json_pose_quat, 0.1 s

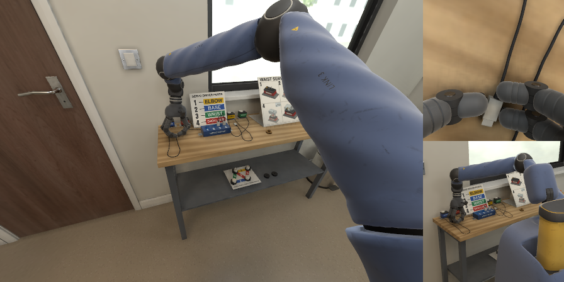R 815 163 6, -17 9 -98, -52 84 17, 9, tips 0 -17 158, 15 12 158, -15 17 160. Base. Head -2 32. Camera 145 -5 396, 84 -3 -54, -4 -100 0
{"arm": {"position": [0.815, 0.163, 0.006], "rotation": [0.072, 0.275, -0.956, -0.066], "gripper": 0.009, "thumb": [0.000, -0.017, 0.158], "index": [0.015, 0.012, 0.158], "middle": [-0.015, 0.017, 0.160]}, "base": [0.000, 0.000, 0.000], "head": [-0.036, 0.560]}

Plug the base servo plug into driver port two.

{"arm": {"gripper": 0.018, "thumb": [0.000, -0.021, 0.158], "index": [0.015, 0.018, 0.159], "middle": [-0.015, 0.021, 0.160]}, "head": [-0.037, 0.561]}
